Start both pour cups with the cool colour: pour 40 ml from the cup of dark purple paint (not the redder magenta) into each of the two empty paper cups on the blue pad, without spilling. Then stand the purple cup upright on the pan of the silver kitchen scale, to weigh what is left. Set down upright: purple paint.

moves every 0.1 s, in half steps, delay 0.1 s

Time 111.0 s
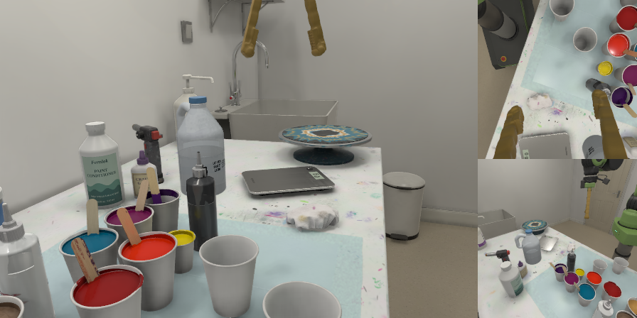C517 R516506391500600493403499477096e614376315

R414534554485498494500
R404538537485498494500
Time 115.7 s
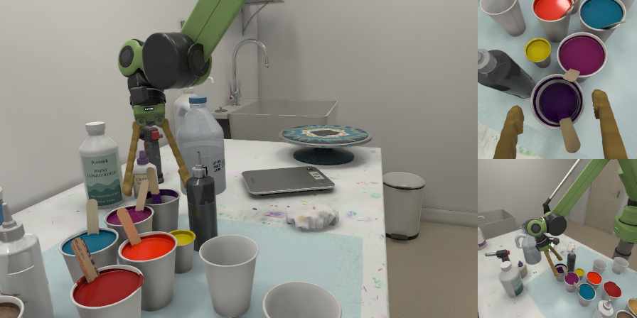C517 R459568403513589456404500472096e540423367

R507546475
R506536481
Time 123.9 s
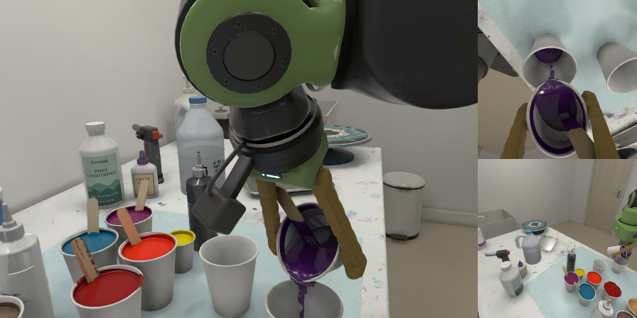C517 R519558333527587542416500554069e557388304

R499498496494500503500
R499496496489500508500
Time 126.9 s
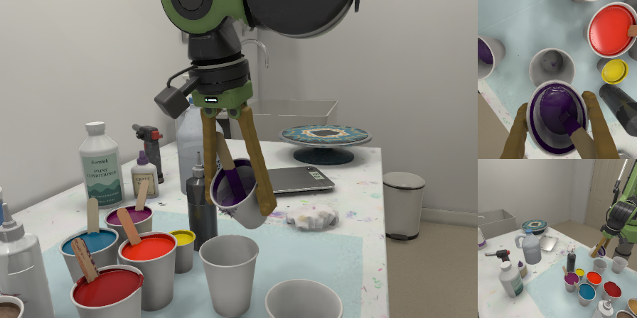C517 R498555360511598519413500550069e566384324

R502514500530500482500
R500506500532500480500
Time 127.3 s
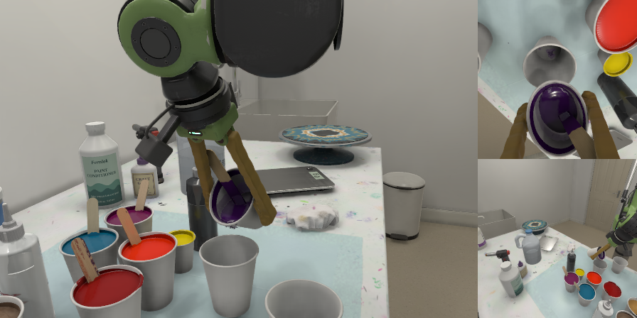C517 R499557361523589540413500550069e555390320

R499490496528500484500
R500490498521500487500
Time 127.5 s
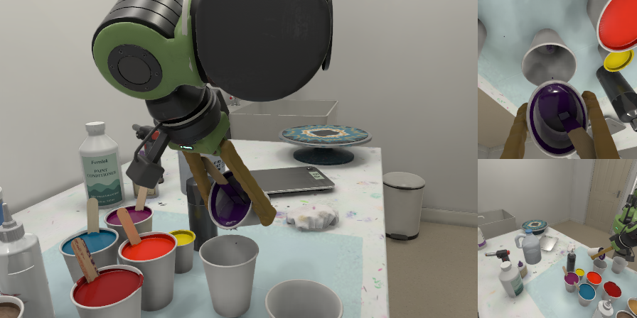C517 R499557361528582549413500550069e550393317

R500492498513500492500
R502494498508500497500
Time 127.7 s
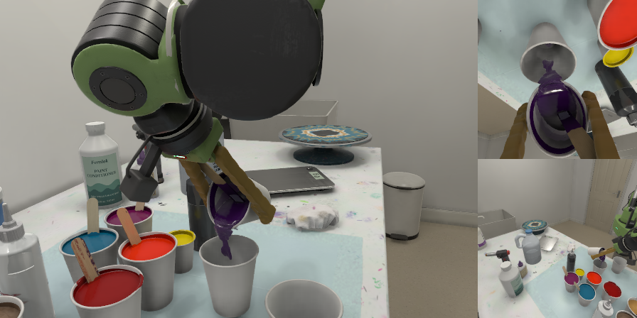C517 R499556361531578555413500550069e546396315

hold
hold
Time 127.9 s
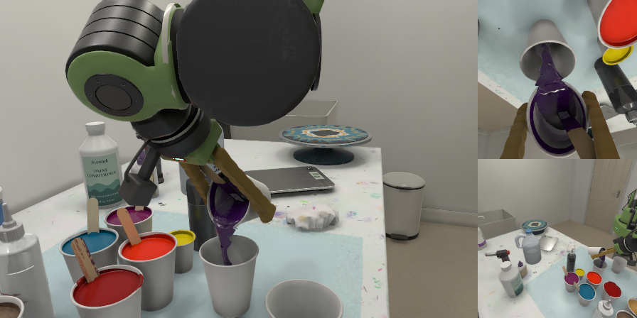C517 R499556361532576557413499550069e545396314

hold
hold
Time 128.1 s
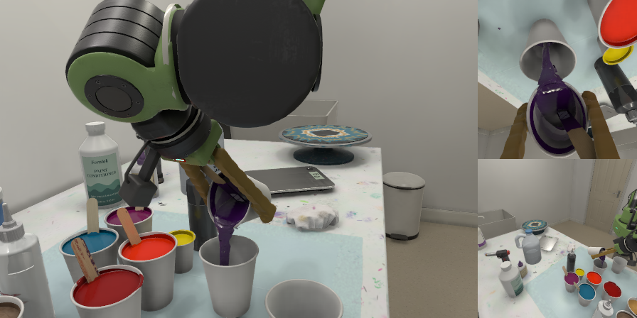C517 R499556361532576557413499550069e545397314

hold
hold
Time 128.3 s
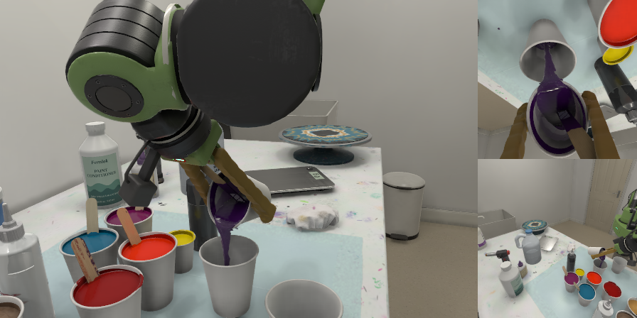C517 R499556361532576557413499550069e545396314

hold
hold
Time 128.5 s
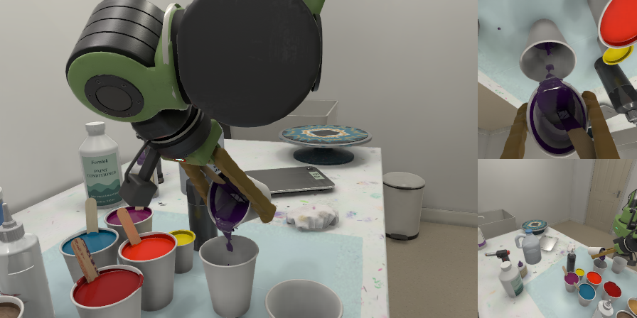C517 R499556361532576557413499550069e545396314

hold
hold
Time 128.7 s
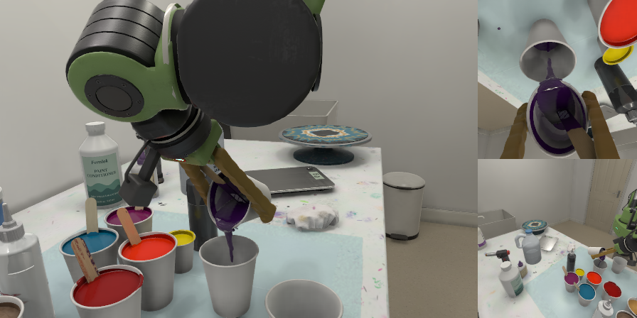C517 R499556361532576557413499550069e545396314

hold
hold
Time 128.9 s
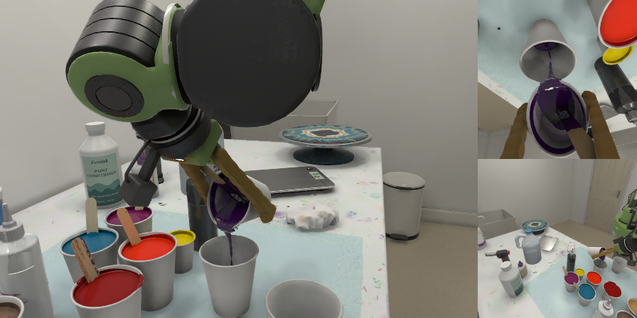C517 R499556361532576557413499550069e545396314

hold
hold
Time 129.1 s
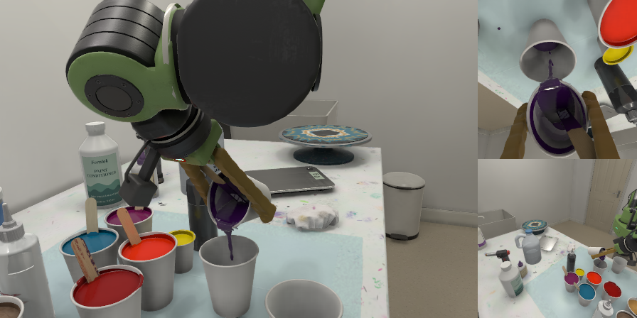C517 R499556361532576557413499550069e545396314

hold
hold
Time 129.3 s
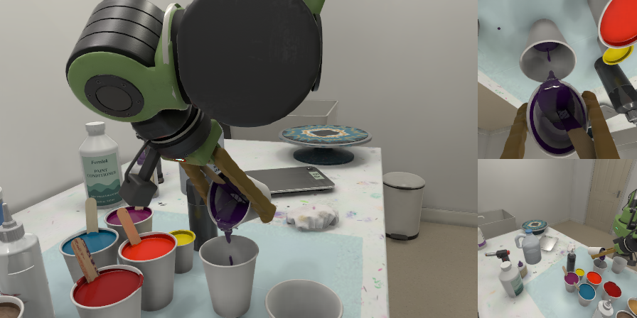C517 R499556361532576557413499550069e545396314

hold
R500502498494500503500
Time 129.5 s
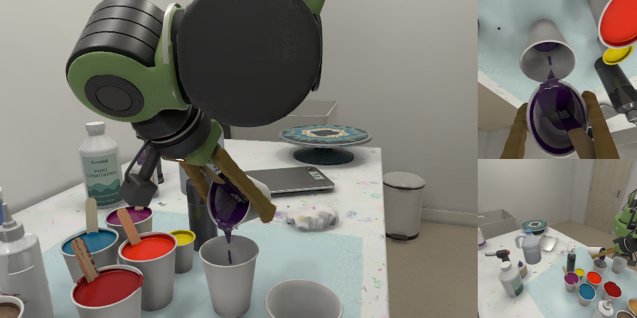C517 R499556361532576557413499550069e545396314

R500504498487500506500
R502506498477500511500
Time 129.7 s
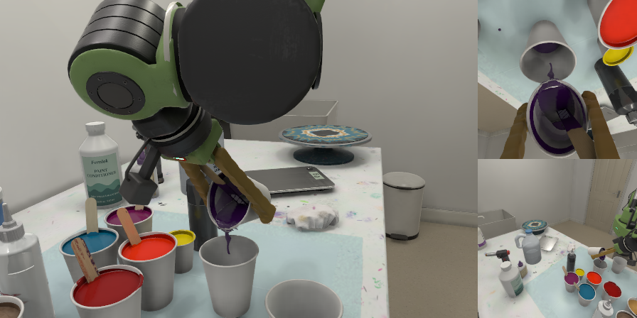C517 R499556361531578554413500550069e546396314

R502506498472500516500
R502502498468500520500
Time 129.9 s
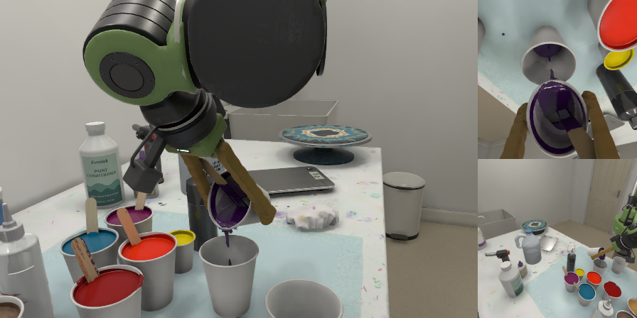C517 R499557361528584547413501550069e548394316

R499496496466500521500
R499488494466500521500
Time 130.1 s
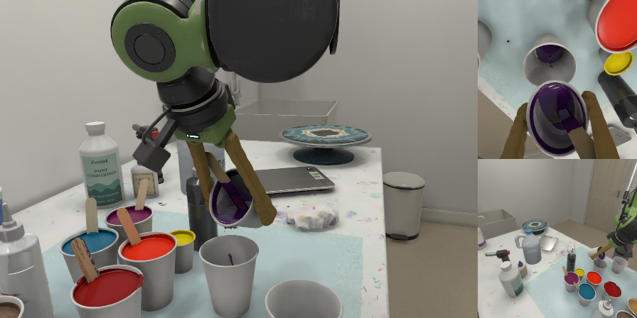C517 R499557361522590537413500550069e553391319

R497480496468500520500
R501474506466500521500
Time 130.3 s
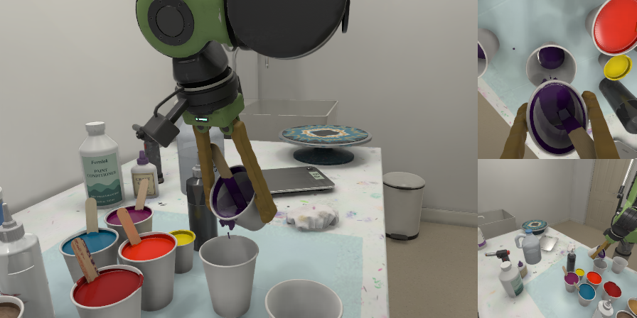C517 R499556361515595526413500550069e559387322

R505470520468500520500
R511474551470498518500
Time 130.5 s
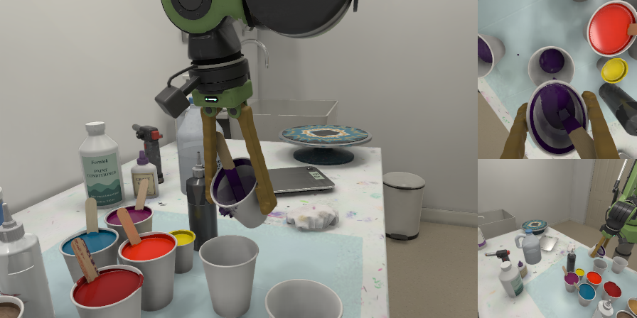C517 R499553362508599514413500550069e566384324

R516480579472498516500
R519484596472498516500
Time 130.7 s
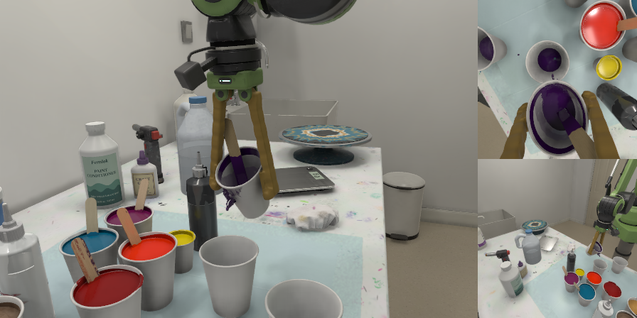C517 R500551368502600503413500549069e572382328

R523484602474498516500
R523486602477498513500
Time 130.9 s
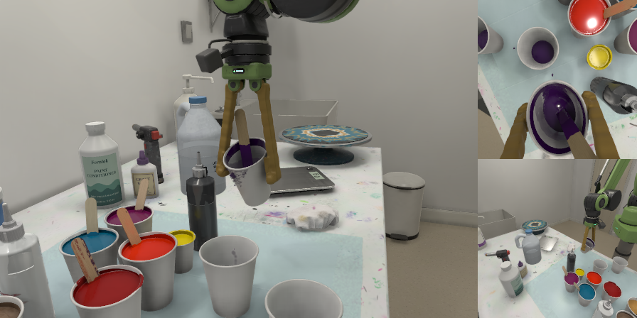C517 R502549379496600492413500548069e576381334

R523492602481496511500
R524498604485496508500
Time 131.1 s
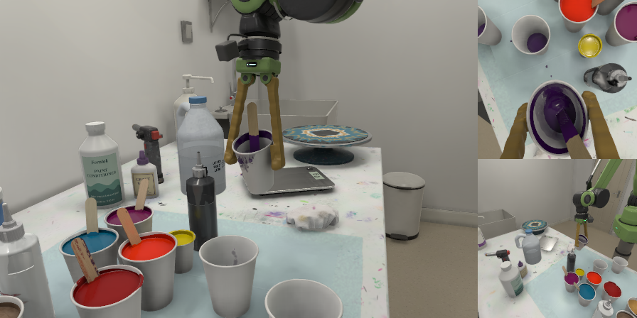C517 R504548389491598483412500548069e578382341

R526502604489494508500
R524502604491494505500
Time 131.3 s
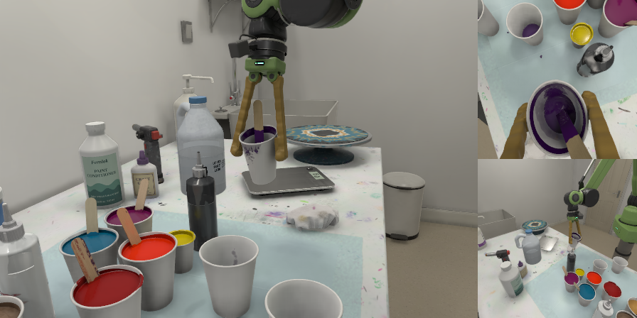C517 R507548401488597478411500546069e579384348

R524504606491496505500
R526510606491496505500
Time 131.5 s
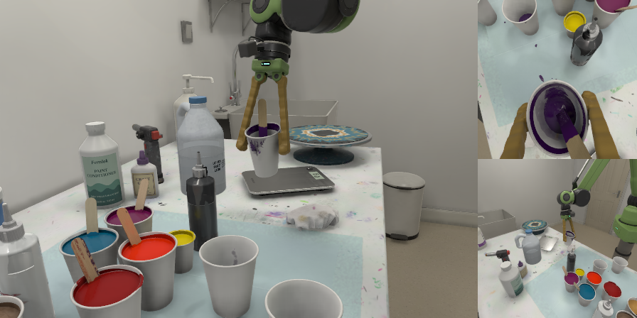C517 R510549412487596473410500544069e580387355

R526516604491496505500
R523522600492498503500
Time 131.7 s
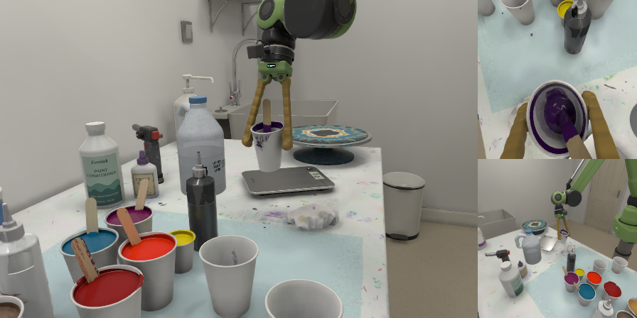C517 R513550423485594469410500543069e580391363

R523524600494498503500
R525524602494498503500
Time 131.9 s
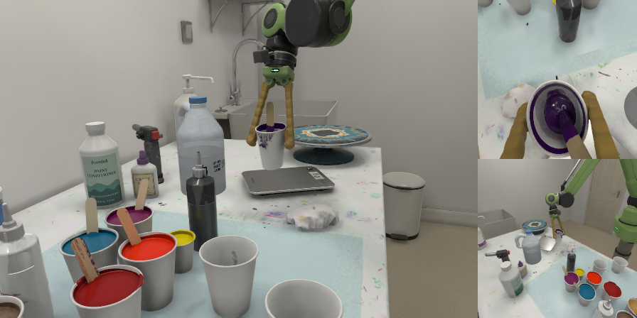C517 R515553434484593466409500542069e580395371

R525524600494498503500
R525524602494498503500
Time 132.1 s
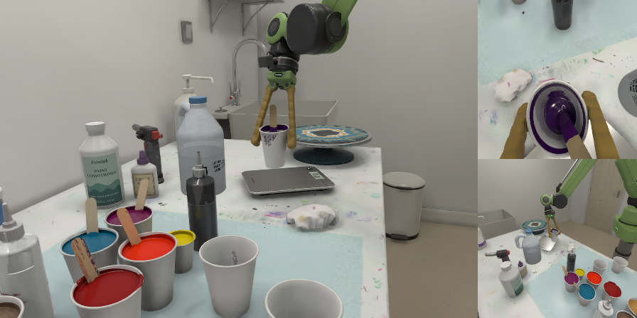C517 R518556444483592464409500542069e580401378

R523528600494498503500
R521540584494498503500
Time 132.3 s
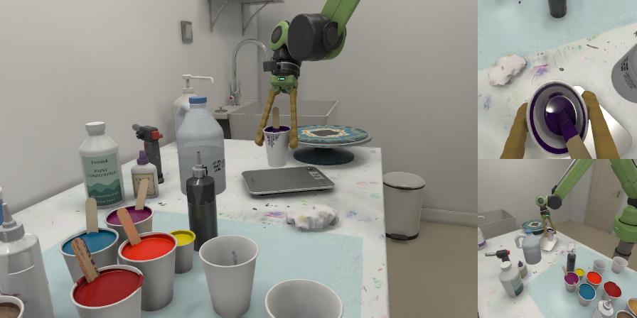C517 R520559455483590461409500541069e580407386

R516556564496500503500
R509556535
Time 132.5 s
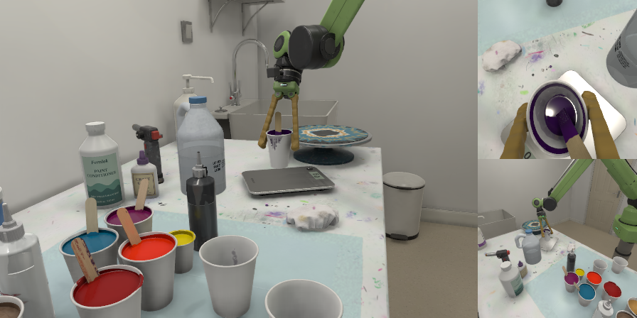C517 R522564464482589459408500540069e581414393

R504544512
R500528500
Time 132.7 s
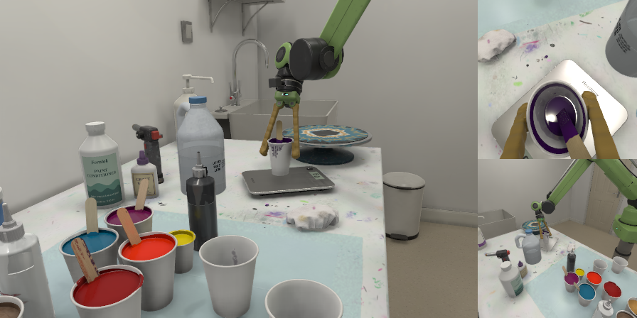C517 R523570467481589458409500541069e580420398

R500516498
R500506498
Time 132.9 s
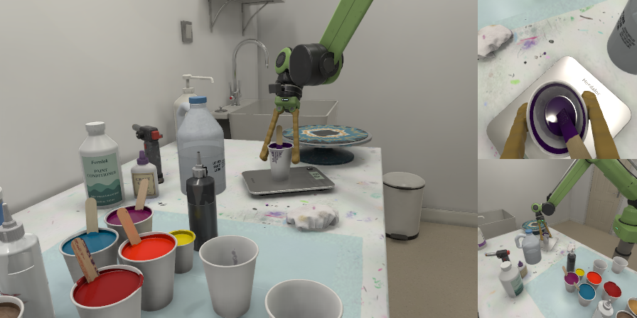C517 R523572467481589459409500541069e580422400

hold
hold
